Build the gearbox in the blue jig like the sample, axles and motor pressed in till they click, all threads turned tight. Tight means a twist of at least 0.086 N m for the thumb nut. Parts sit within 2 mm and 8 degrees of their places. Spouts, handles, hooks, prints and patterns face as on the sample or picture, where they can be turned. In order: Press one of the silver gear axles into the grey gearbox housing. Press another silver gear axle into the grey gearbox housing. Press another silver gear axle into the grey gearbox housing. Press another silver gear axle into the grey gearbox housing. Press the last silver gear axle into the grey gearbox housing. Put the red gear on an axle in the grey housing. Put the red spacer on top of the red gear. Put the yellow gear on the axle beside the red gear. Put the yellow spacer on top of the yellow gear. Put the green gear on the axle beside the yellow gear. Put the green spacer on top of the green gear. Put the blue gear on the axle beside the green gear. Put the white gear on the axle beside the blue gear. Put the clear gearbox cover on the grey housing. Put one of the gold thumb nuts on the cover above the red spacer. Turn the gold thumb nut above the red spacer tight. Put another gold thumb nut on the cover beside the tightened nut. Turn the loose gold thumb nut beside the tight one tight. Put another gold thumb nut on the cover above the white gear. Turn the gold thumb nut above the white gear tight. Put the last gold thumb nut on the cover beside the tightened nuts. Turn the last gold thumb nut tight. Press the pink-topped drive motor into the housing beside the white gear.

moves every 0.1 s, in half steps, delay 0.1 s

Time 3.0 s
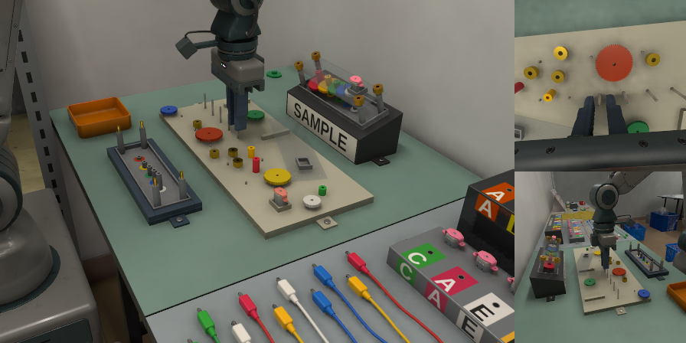C532 R491604456499600500451500587015e429506408

hold
R501500498500500500485
hold
hold
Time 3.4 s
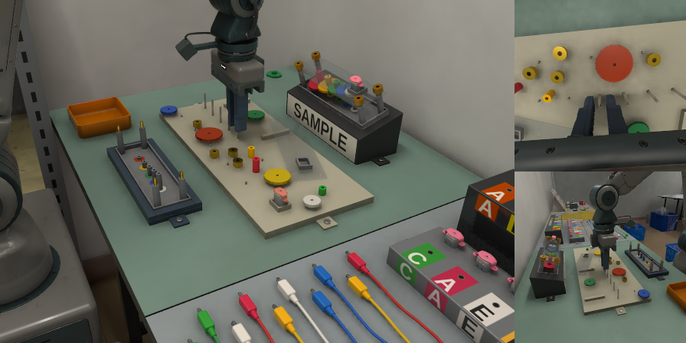C532 R491605456499600500451500587009e429506408

hold
hold
hold
R500482500
R500464500
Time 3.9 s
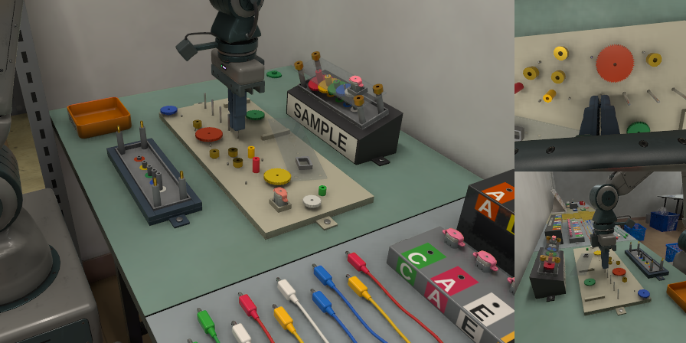C532 R491605456499600500451500587002e429506408

R498438499
R494426494
R479432468
R463450440
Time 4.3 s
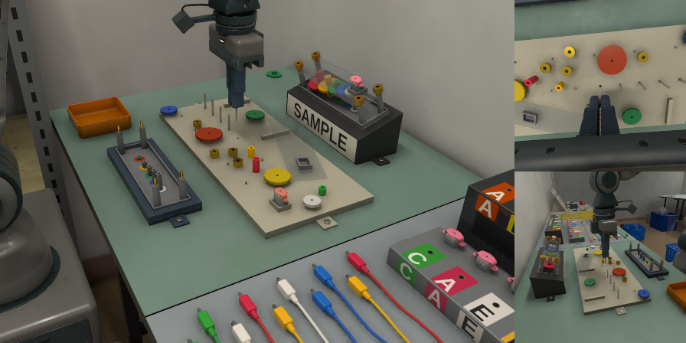C532 R490592455499600500451499587002e425504406

R450474421
R443490415
R440498411
R441500410
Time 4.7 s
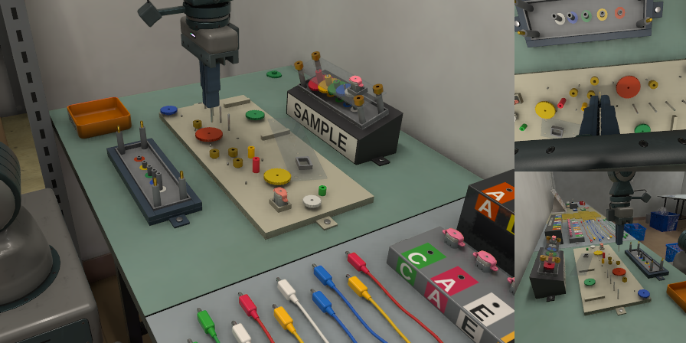C532 R480587439500600501451499587002e409502398

R442500412
R443502415
R449510423
R459522437
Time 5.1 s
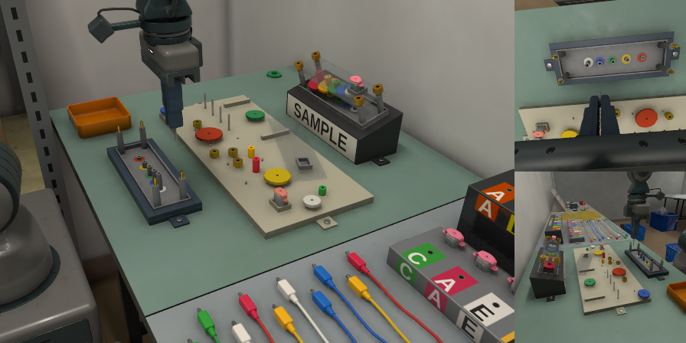C532 R468587421499600501451499587002e392503390

R477530461
R490530484
R501520498
hold
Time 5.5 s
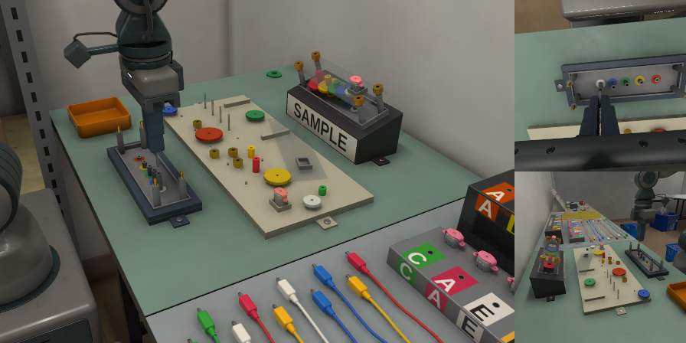C532 R463593414499600501451499587002e385504388

hold
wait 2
R500506500
R498514499
R498516499
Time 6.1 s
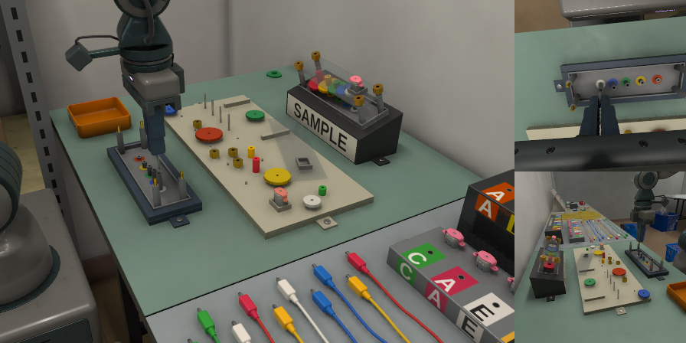C532 R463594414499600501451499587002e386504388

R499512502
R500506500
R500502500
hold
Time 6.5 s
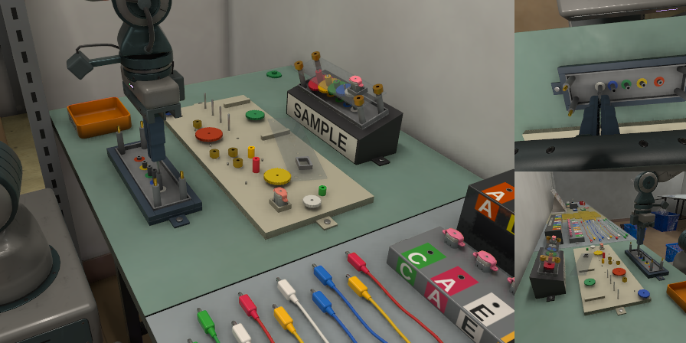C532 R463596414499600500451499587002e387504389

hold
R500512500500498500500
R500524500
R500530500
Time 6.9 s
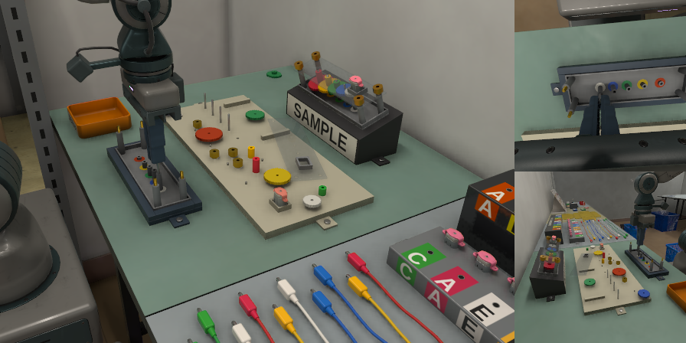C532 R463598414499600501450499587002e387504389

R500530500
R500526500
R500520500
hold
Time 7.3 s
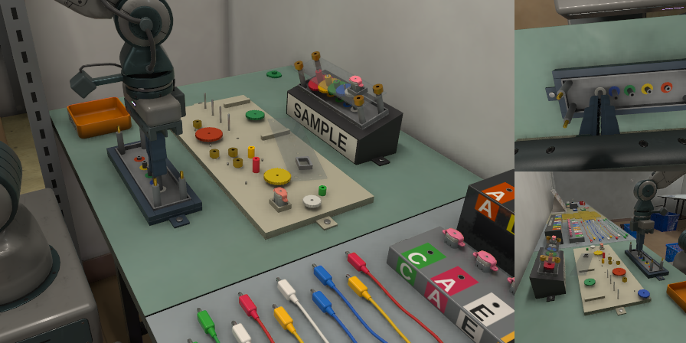C532 R463603414499600501450499587002e390503389

hold
R500508500
R500502500
R500498500
R500494500
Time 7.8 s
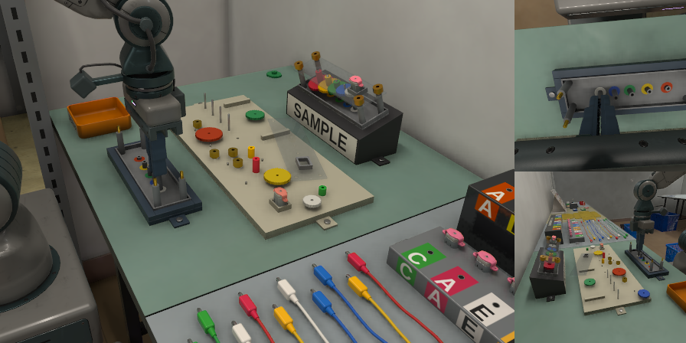C532 R463603414499600500450499587002e390503389

hold
R500496500
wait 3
R500502500
R500506500500500500511
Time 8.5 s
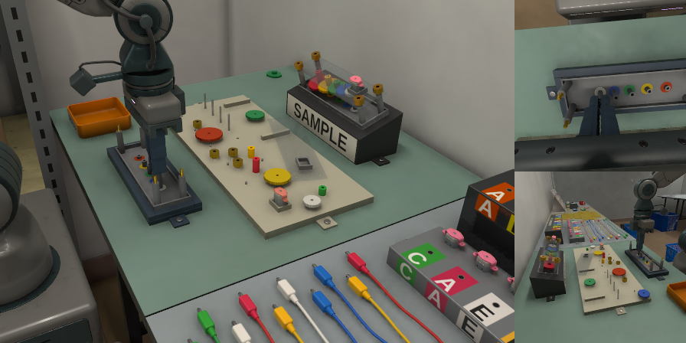C532 R463602414499600500450499587002e389503389

hold
hold
hold
R500498500
R500482500
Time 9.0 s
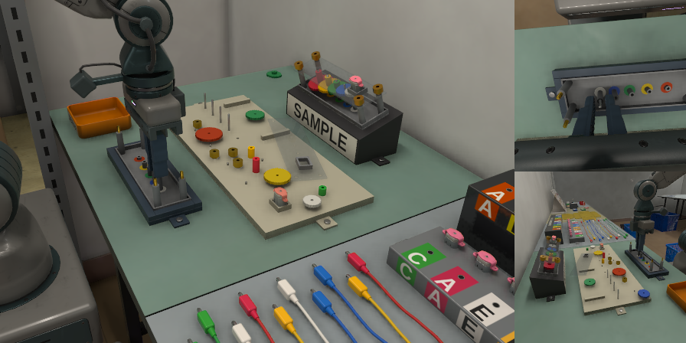C532 R463603414499600500450499587013e390503389

R501464503
R511452525
R525454552
R539472580
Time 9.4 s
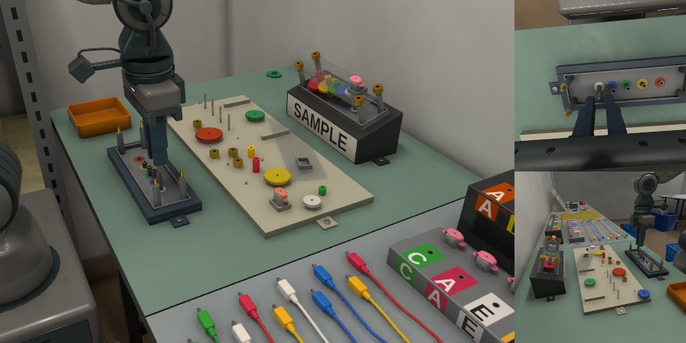C532 R464596416500600501450499587013e388503389

R545492594
R549504604
R550506606
R550506606
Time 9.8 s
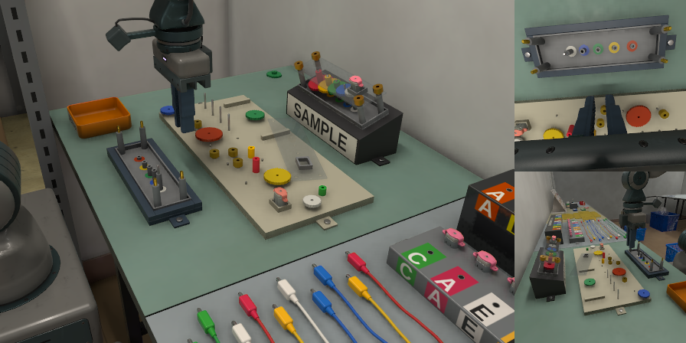C532 R473593434499600500450500587013e402502395

R549506602
R545512594
R539520582
R527532559
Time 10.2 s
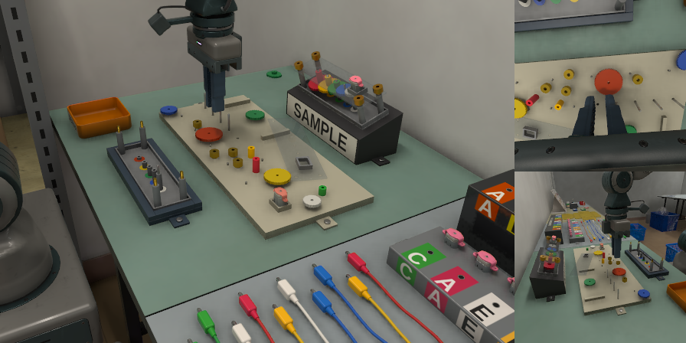C532 R482594456499600500450500587013e420503404

R515538532
R506538513
R501534503
R500522500
